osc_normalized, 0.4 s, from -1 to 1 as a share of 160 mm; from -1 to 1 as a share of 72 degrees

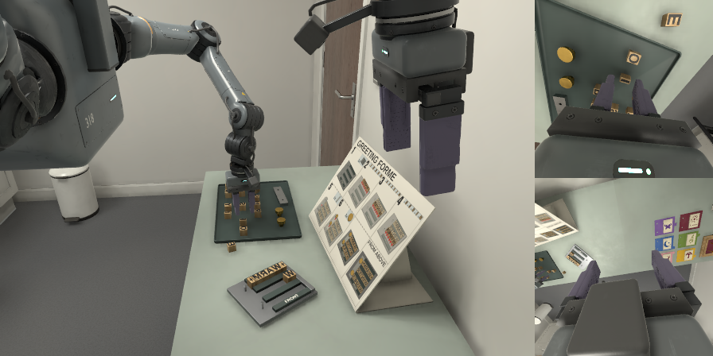R 512 -358 532, 15 -1 -99, -1 -100 1, 94. L 324 327 69, 0 0 -100, -99 -16 0, 34. Base. Camera 348 -714 697, 4 89 -45, 100 -6 -2

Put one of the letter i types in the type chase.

[0.000, 0.000, 0.000, 0.000, 0.000, 0.000, -1.00, -0.041, 0.100, -0.103, 0.006, 0.000, -0.092, 0.28, 0.000, 0.000, 0.000]
